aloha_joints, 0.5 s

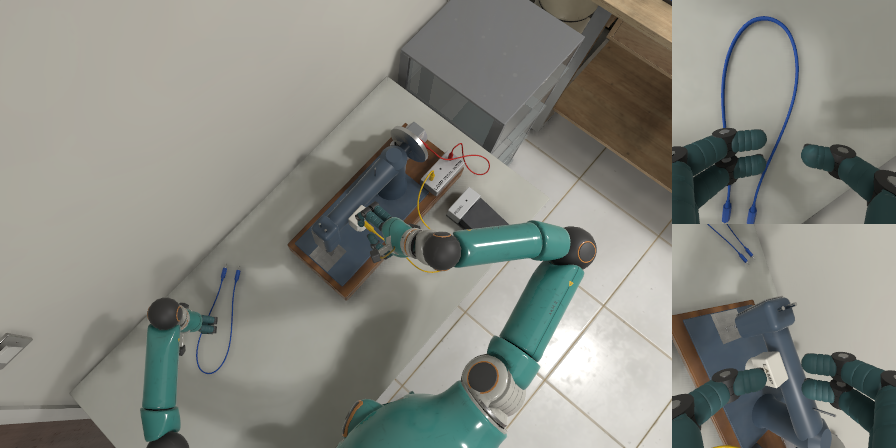R joints 75 91 -21 132 83 -73 67, 486 -219 1127, 69 28 -67, 72 -11 69, 27, tips 0 -23 129, 12 22 130, -12 22 130. L joints 78 52 -43 77 -108 100 90, 584 257 863, 0 -1 -100, 58 81 -1, 27, tips 0 22 129, 12 -22 130, -12 -22 131. Torso joints 433. Base. Camera 182 -14 2295, 28 -13 -95, -56 -83 -6
[1.361, 0.900, -0.747, 1.345, -1.889, 1.748, 1.574, 0.22, 0.000, 0.022, 0.129, 0.012, -0.022, 0.130, -0.012, -0.022, 0.131, 1.305, 1.588, -0.371, 2.310, 1.444, -1.269, 1.169, 0.22, 0.000, -0.023, 0.129, 0.012, 0.022, 0.130, -0.012, 0.022, 0.130, 0.433, 0.000, 0.000, 0.000]

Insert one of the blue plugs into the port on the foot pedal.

[1.357, 0.906, -0.743, 1.352, -1.886, 1.747, 1.575, 0.21, 0.000, 0.023, 0.129, 0.012, -0.022, 0.130, -0.012, -0.023, 0.131, 1.311, 1.585, -0.372, 2.314, 1.443, -1.275, 1.174, 0.22, 0.000, -0.023, 0.130, 0.012, 0.022, 0.130, -0.012, 0.022, 0.130, 0.433, 0.017, -0.038, -0.093]
